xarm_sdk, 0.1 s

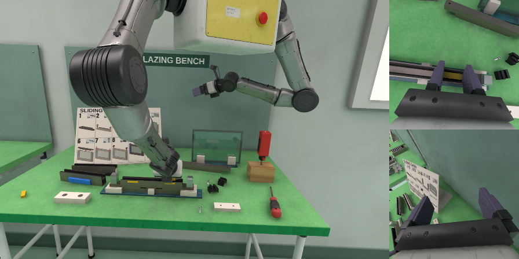R 329 -116 366, 85 40 -34, 42 -91 0, 94. L 63 164 85, 66 -39 -64, -51 -86 0, 39. Base. Camera -591 440 455, 84 -48 -26, -49 -87 4
right.set_servo_cartesian([328.8, -115.8, 366.0, 179.9, -70.1, 25.1])
right.set_gripper_position(850)
left.set_servo_cartesian([63.3, 164.2, 85.1, -179.8, -50.0, -30.6])
left.set_gripper_position(353)
base.move(0.0, 0.0, 0.0)

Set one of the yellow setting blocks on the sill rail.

left.set_servo_cartesian([63.3, 164.2, 75.1, -179.8, -50.0, -30.6])
left.set_gripper_position(263)
